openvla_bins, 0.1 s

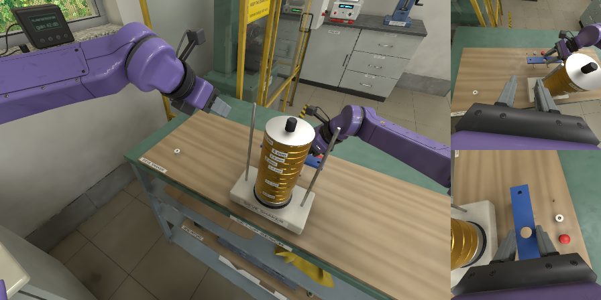R 237 5 695, -49 38 78, 52 -59 61, 42. L -18 -102 482, 50 16 85, 71 49 -51, 38. Base. Camera 1434, 0 -72 -69

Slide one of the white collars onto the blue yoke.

126 117 113 128 128 128 86 119 132 144 128 132 132 102 128 128 128
